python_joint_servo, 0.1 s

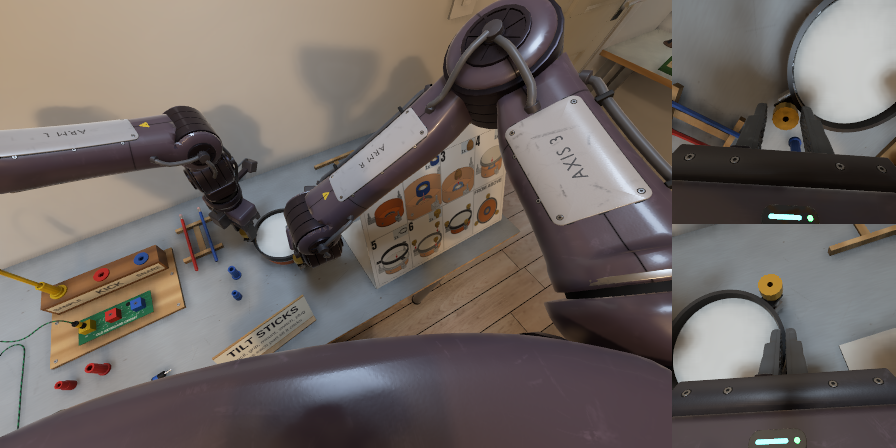R joints 104 1 -131 110 -54 -42 10, 482 6 866, 67 9 -73, 12 -99 0, 4. L joints 98 35 -115 98 -68 4 -69, 485 164 872, 0 -1 -100, -65 -76 0, 37. Torso joints 730. Base. Camera 125 -9 1427, 53 -8 -85, -14 -99 0
right.servo_j([1.809, 0.013, -2.285, 1.916, -0.938, -0.739, 0.167])
right.gripper.move(0.004)
left.servo_j([1.717, 0.616, -2.012, 1.705, -1.195, 0.068, -1.203])
left.gripper.move(0.037)
torso.move(0.730)
base.move(0.000, 0.000, 0.000)

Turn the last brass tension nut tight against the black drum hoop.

right.servo_j([1.809, 0.013, -2.289, 1.918, -0.929, -0.741, 0.159])
right.gripper.move(0.000)
left.servo_j([1.680, 0.626, -1.966, 1.698, -1.224, 0.041, -0.773])
torso.move(0.731)
